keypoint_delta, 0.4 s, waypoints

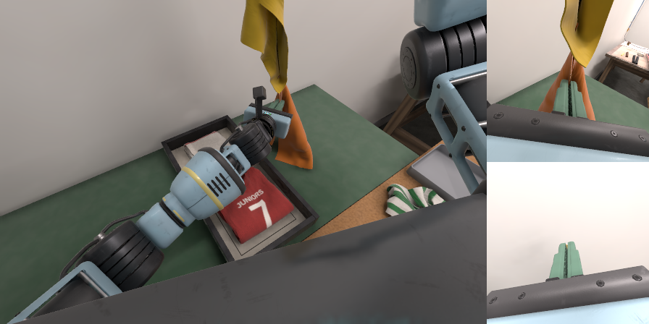R 32 -100 479, -54 14 83, 84 1 54, 2. L 99 392 509, 41 18 90, 91 0 -41, 2. Base. Head -15 52. Camera 1398, 0 79 61, 100 0 0

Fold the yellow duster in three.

R498486497502495503495495499 L500508501494508500502508497
